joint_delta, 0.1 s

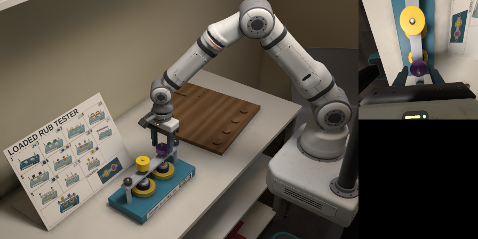R joints -34 36 103 0 41 -56, 509 302 167, 1 0 -100, 100 0 1, 54. Torso joints 537. Base. Camera -286 1307 1203, 47 -66 -58, -81 -59 1

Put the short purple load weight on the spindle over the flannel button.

R500475496500529500513 B500500500
